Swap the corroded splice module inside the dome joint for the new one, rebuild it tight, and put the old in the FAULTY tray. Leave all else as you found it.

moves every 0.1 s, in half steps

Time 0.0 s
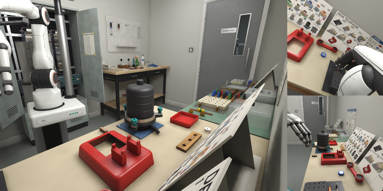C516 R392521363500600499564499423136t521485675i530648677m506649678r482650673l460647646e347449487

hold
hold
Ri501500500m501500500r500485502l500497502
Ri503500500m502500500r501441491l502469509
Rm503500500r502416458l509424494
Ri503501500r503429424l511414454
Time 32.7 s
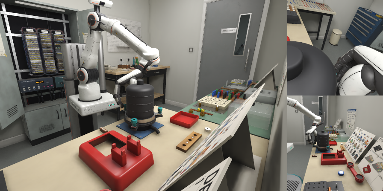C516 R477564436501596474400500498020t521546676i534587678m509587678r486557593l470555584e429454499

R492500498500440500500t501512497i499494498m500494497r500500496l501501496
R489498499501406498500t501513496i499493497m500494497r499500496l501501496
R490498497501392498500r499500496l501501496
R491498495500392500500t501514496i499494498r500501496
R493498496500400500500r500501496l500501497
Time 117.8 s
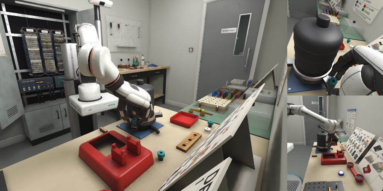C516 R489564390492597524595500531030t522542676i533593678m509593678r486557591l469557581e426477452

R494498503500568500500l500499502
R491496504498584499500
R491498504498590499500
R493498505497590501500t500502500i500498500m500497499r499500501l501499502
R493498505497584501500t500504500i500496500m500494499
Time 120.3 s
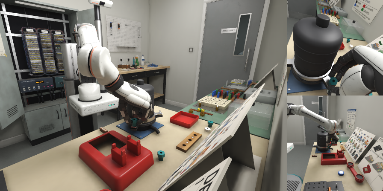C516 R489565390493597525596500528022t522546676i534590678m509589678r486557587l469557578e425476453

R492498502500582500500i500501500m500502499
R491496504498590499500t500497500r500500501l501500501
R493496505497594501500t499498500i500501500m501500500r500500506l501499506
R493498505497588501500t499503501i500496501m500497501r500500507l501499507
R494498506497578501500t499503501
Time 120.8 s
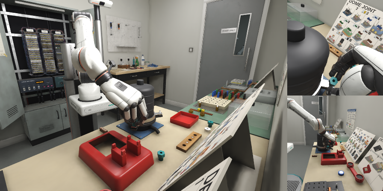C516 R489564391511596525590501457027t522543676i534591678m509591677r486557590l470556581e416459474

R494498506496570500500t500504500i500495500m500496500
R495496504496558500500t500505500i500493500m500501500
R495496504497530501500t500505500i500498499m500501500
Rt500501500i499497499m500499500
Rt501505498i498494498m500495499r500500498l500500498
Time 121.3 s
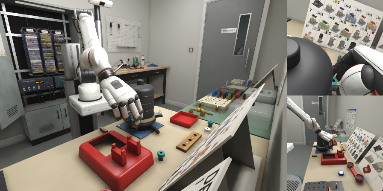C516 R489564391521596517561500421019t521548677i535588679m509589678r486557594l470556585e413453486

R498498499499488502500t501510496i498490497m500493497r500500496l500500496
R499498497499464502500t501514495i498489496m500493497r500500496l501500496
R500498496500442500500r500500496l501501496
R500496496501432498500i498490497m500494498r500500496l501501496
R502496496502422496500r500500496
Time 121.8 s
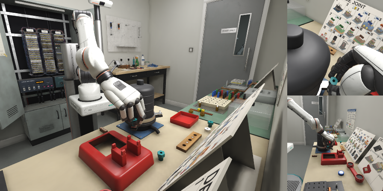C516 R489565391512597522586501448016t522549676i534586678m509587677r486557588l470557579e415458476

R504496497502412496500r500501496l500501497
R504496497502408496500r499501496l500501497
R503496499503412499500
R504496500503420499500t501510498i499493498m500496499r500500498
R502496501504452500500t500502499i500498499m500499499r500500501l500500501
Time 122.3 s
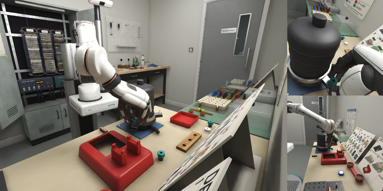C516 R489565391493597524597500526016t522549676i534586678m509587678r486557583l469558575e425475454

Rt500499500i500501500m500501500r501500502
Rt500499500i500501500m500501500r500500502
R496496503501510498500t500498500i499502500m500502500
R496498503500542500500t500497500i500502500m500502500
R494498503500572500500t500496500i500504500m500504500
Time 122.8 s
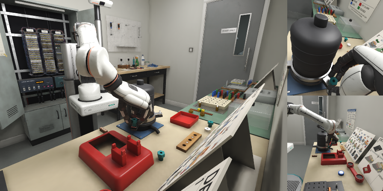C516 R489565391494596526598500520022t521546676i534589679m509590678r486557585l469558576e424474455

R492496502498586499500
R491498504497594501500t500497500i499503500m500501500r500500503l500500502
R493498505497592501500t500503500i499493499m500496500r499500509l501497508
R493498505496580500500t500504500m500495500
R494498506496572500500m500495500
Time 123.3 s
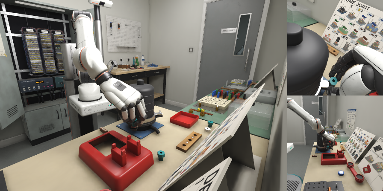C516 R489564391515596523583501444022t521545676i534588678m509589678r486557592l470555583e415457476

R494498506497564501500t500503500i499500499m500495500
R495496504497544501500t501500500i499498500m500499500
Rt501506498i499495499m500497498r500500498l500501498
Rt501511497i499491498m499494497r500500496l501500496
R497500501499496502500t501512496r500500496l501501496
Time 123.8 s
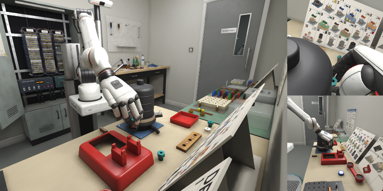C516 R489564391521596516561500420019t522547676i534587678m509587678r486557592l470556583e413453486

R497498501499476502500t501509498i499493498m500495498r500500496l501501496
R500498500500450500500r500500496l501501496
R501498498501436498500t501510498i499492498m500495498r500501496
R501498498501428498500t501512497i498491498m500494498r500501496l500501497
R504498497501416498500t501513496i498491497r500501496l500501497
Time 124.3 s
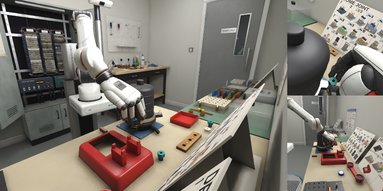C516 R489564391511597522589500455018t522548676i534587679m509587678r486557585l470557577e416459474

R503498499503410499500r500501496l500501497
R504498500503410499500r500501496l500501497
R504498500503412499500t501512496
R502498501504436500500t501506499i499496499m500497499r500501500l500501500
R499498502504470500500t501500500i500501500m500500499r500499502l500499502
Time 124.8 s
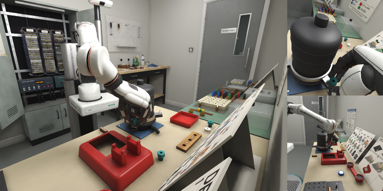C516 R490564390492597523595501530018t521548676i534587678m509587678r486558581l469559573e426477453

Rt500499500m500501500
R498498504503502499500t500498500i500501500m500502500
R496498503502526501500t500498500i500502500m500502500
R495498502500560500500t500497500i500503500m500503500
R492496502498582499500t500497500i500503500m500503500
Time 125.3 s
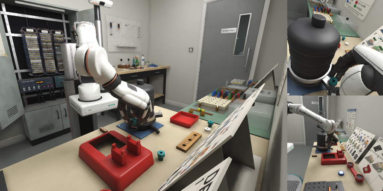C516 R489565391496596526599500514024t521545676i534590679m509590678r486557583l469557575e423473456

R491498504498592499500t500497500i500503500r500500502l501500502
R493498505497594501500t500501500i500497499m500499500r500500509l501498509
R493498505497588501500t500504500i500493499m500495500r500500511l501498509
R494496506497576501500i500494500
R494498506497568501500t500504500i500496500m500495500
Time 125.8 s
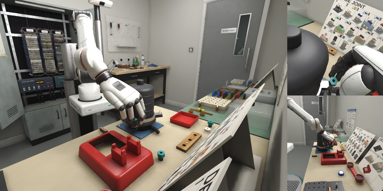C516 R489564391516596522579501438021t521546676i534588678m509590678r486557593l470555584e415456478

R495498504496556500500t500503500i500502500m500500499
R495496504496530500500t500503500
R496498503t500500499i499497499m500498499
R497498501499500502500t501505499i499492499m499494499r500500497l500500498
R500498500499488502500t501508497i499490498m499493498r500500496l501500496
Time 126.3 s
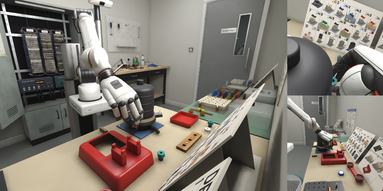C516 R489564391521596516561500420019t521547676i534588678m509587678r486557594l470555584e413453486

R500498500499462502500t501510497m500494498r500500496l501501496
R501498498500440500500t501512497i498491497m500495498r500500496l501501496
R502498496501432498500t501512496m500494498r500500496l501501496
R502498496503422499500r499500496
R504498497503412499500r499501496l500501497
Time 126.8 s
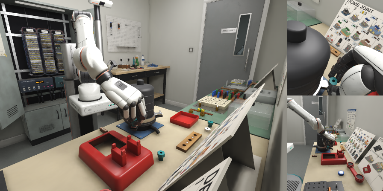C516 R489564391511597522589500454016t522549676i534586678m509585677r486557587l470557578e417460472

R503498499504408497500r500501496l500501497
R504498500504410497500
R504498502503420499500t500509498i499494498m500496499
R501498503504450500500t500502500i500498500m500499500r499500501l500500501
R499498502504484500500t500499500i500501500m500501500r499500502
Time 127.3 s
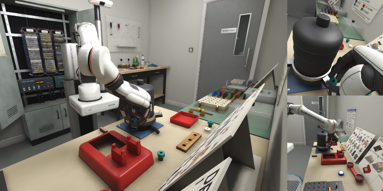C516 R490564390492597523595500532017t521548676i534587678m508586678r486558583l470558575e426477452

Rt500499500i500501500m500501500
Rt500498500i500502500m500502500r500500501
Rt500497500i500502500m500502500
Rt500496500i500504500m500504500
Rt501498500i500503500
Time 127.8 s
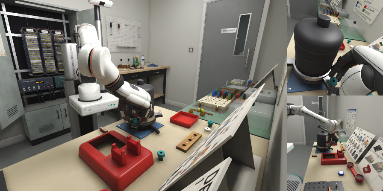C516 R489564391492597525594500533025t521544676i534591679m508590678r486557585l469558576e426478451

Rm500503500
R499498502500508500500t500499500r500500502l500499502
R496498503500538500500t500498500r500501504l500500504
R492496502500570500500i499500499r500500506l500500504
R489496503497584501500r500499506l500500504
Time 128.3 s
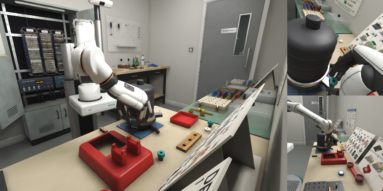C516 R489565391498596527600500507028t521542676i534592678m508592678r486558589l469557580e422471457

R491496504497590501500m501500500
R494498506497588501500t500501500i500498500m501498500r500500503l501498504
R494498506496580500500t500503500i500496500m500496500
R494498506496572500500m500495500
R494496506497566501500i500496500m500495500
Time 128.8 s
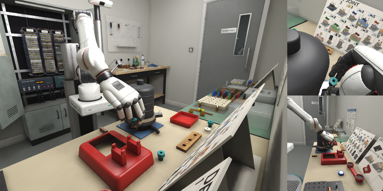C516 R489564391517596521577501436023t522544676i534589678m509589678r486557594l470555584e414456480

R495496504497548501500t500502501i500501500m500495500
R498496504497522501500t500502501m500500499
Rt500503500m500500499
R499500502499498502500t500505500
R499500502499480502500t500503499i500499500m500496499
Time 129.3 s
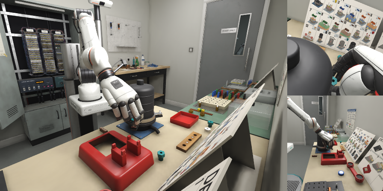C516 R489564391520597517562501422021t522547677i534590678m509589678r486557594l470555584e413453486

R501498498498454499500t500506498i499497499m500494498r500500496l501501497
R502498496499438497500t500507497i499495499m499493498l501501496
R502498496501432498500t500510497i499495499r500500496
R504496497503420499500t500511497i500494499m500495498r500500496l501501496
R505496498503412499500t501512497m500494498r500500496
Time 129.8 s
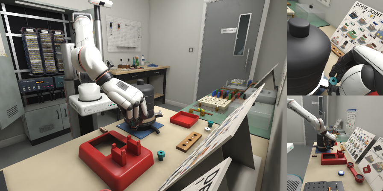C516 R489564391506597524597500476017t522549676i534589678m509586677r486557588l470557579e417461470

R504498500503410499500t501513496i499494498r500500496l501501497
R505498503503412499500i499493498m500493498r500501496l500501497
R504498502503430499500t500507498i499496499m500496499r500500499l500500499
R501498503504464500500t500501500i500499500m500499500r500500502l500500501
Rt500499500i500501500m500501500
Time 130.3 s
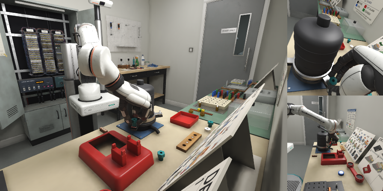C516 R490564390491597524594500534019t522548676i534589678m509586678r487557586l470557577e426478452

Rt500498500i500501500m500502500
R496498503502520501500t500498500i500502500m500502500
R494498503500554500500t500497500i500503500m500503499
R493498505500580500500t500497500m500503499
R493496505498590499500i500501500
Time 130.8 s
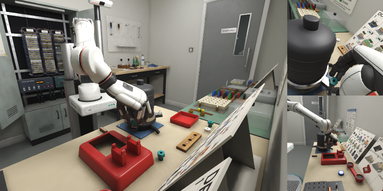C516 R489564391501596527600501493026t521544676i534593678m509591677r487557587l470558578e421469459

R493498505497594501500i500499500
R493496505497590501500t500504501i500495500m500497501r499500507l500498507
R493498505496578500500i500495500
R494498506496572500500t500504500i500495500m500496500
R494498506497562501500t500501500i500494500m500495500
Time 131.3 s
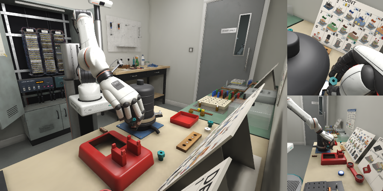C516 R489564391519596519569501427020t521547677i534588678m509589678r486557594l469556585e414455481

R495496504497538501500t501505498i500498499m500498499
R496498503t501510497i499496498m500495498r500500496l501500497
Rt502516495i498494497m500493496l501501496
R497498501500492500500i498493498r500500496
R498496499500468500500r500500496l501501496
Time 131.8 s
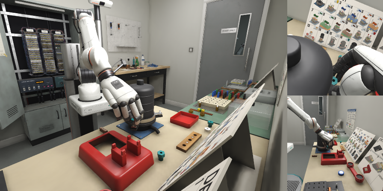C516 R489564391519597517565500424016t522550676i534588678m509587677r486557590l470556581e413453485

R500496496500446500500r500500496
R502496496501436498500r500501496l501501497
R504496497501424498500r500501496l500501497
R504496497501414498500
R505496498504410497500r500501496l500501497
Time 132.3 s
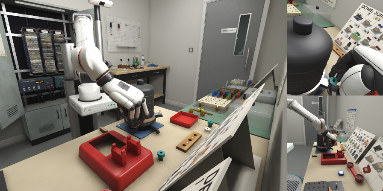C516 R489564391503597524599501483016t521549676i534587678m509587677r486558584l469558576e418462468

R505496498504410497500
R504496500504414497500t501511497i499494498m500495498l500501498
R504496502503444499500t500504499i500498499m500498499r500500501l500500501
R501496503504478502500t500499500i500501500m500501500r500499502l500499502
Rt500499500i500501500
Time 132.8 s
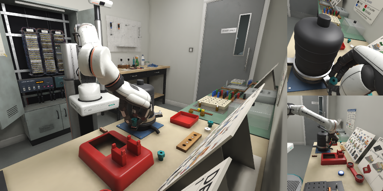C516 R489564390491597524594501533019t521548676i534589678m508589678r486558584l469558575e426478452

R499496502503506499500t500498500i500502500m500502500
R496498503501536498500t500498500i500502500m500502500
R494498503500568500500t500496500i500504500m500504500
R491496504499586502500i500502500m500502500
R491498504497592501500t500496500r500500503l501500502
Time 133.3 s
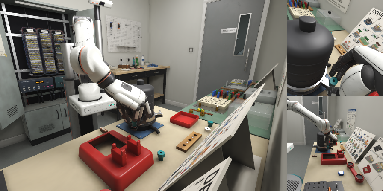C516 R489564391503596527599501484027t521544676i534592678m509592678r486557584l469558576e420467461

R493498505496594500500t500503500i500497500m500497500r500500510l501498509
R493498505496582500500i500495500m500496500
R494498506497572501500i500495500m500496500
R494498506497568501500t500504500i500498500m500496500
R495496504496548500500i499500500m500496500
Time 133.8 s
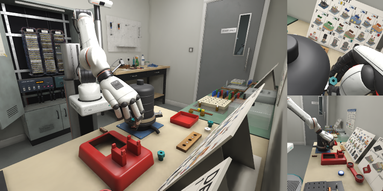C516 R489564391520596518564501423020t521547677i534589678m509588678r486557594l470556585e414454483

R498498504497520501500t500499500i499498499m501500500
Rt501504499i499495499m500497499r500500499l500500499
Rt502510497i499492498m500495497r500500496l501500496
R499498502497482501500i499494499
R500498500498454499500t502510497i499494498r500500496l501501496
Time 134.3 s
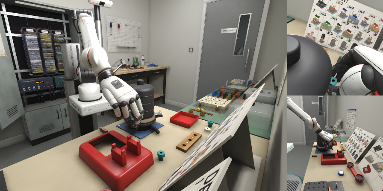C516 R489564391519597517568500427018t521548676i534588678m509587677r486557590l470556581e413454485

R501498498501438498500t502510497i499493498r500500496l501501496
R502498496503430499500r500500496
R504496497501420498500t501511497i499492498m500495499r499501496l500501497
R504496500501412498500t502513496m500494498r499501496l500501497
R504498500503410499500t502514496i499491498r500501496l500501497
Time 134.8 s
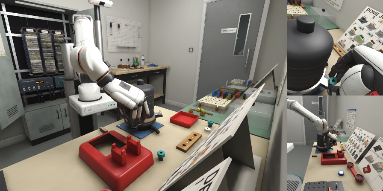C516 R489564390502597524600500492017t521548676i534588678m509586678r486558584l470558576e419464465

R506498501504410500500r500501496l500501497
R504498502504428500500t501507498i499495499m500497499r500500499l500500499
R501498503503464499500t500501500i499500500m500499500r500500502l500500502
Rt500499500i500501500m500501500
Rt500498500i500502500m500502500
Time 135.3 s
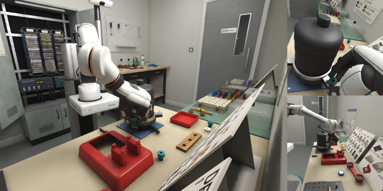C516 R490564390492597524594500533020t521547676i534589679m509588678r486558584l469558576e426478452

R496498503502518501500t500498500i500502500m500502500
R494498503502552501500t500497500i500502500m500503500
R493496505500580500500t500497500i500503500m500504500
R491496504498590499500
R493498505497596501500t500498500r500499501l501499501
